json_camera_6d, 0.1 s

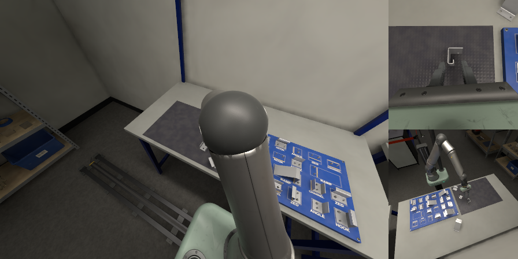R 136 -43 771, 23 13 97, 92 30 -25, 34. Base. Camera 659, 0 -64 -77
{"arm": {"position": [0.136, -0.043, 0.771], "rotation": [0.323, -0.945, 0.047, 0.919, 0.301, -0.254], "gripper": 0.034}, "base": [0.000, 0.000, 0.000]}

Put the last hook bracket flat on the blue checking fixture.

{"arm": {"position": [0.128, -0.035, 0.777], "rotation": [0.376, -0.926, -0.009, 0.881, 0.361, -0.305], "gripper": 0.034}, "base": [0.000, 0.000, 0.000]}
